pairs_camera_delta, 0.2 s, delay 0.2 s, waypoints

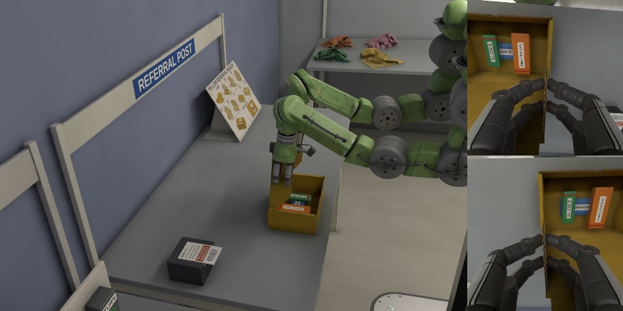R 218 -26 1592, -2 86 51, -28 48 -83, 0, tips 18 -7 144, 18 6 144, -18 7 144, -18 -6 145. L 157 83 1404, -2 86 51, -26 49 -83, 0, tips 18 7 145, 18 -6 145, -18 -7 145, -18 6 145. Base. Camera 1763, -6 -87 -49

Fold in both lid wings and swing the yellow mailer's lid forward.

R: position x=+37 y=+25 z=-1 rotation rx=+4.6 ry=-6.6 rz=+18.7 thumb thumb_x=+0 thumb_y=+16 thumb_z=-9 index index_x=+0 index_y=-24 index_z=-14 middle middle_x=+0 middle_y=-26 middle_z=-16 ring ring_x=+0 ring_y=+26 ring_z=-16 | L: position x=+39 y=+23 z=+3 rotation rx=+6.1 ry=-13.1 rz=+14.7 thumb thumb_x=+0 thumb_y=-19 thumb_z=-11 index index_x=+0 index_y=+27 index_z=-16 middle middle_x=+0 middle_y=+27 middle_z=-17 ring ring_x=+0 ring_y=-27 ring_z=-17 | base forward=+0 left=+0 turn_left=+0.0
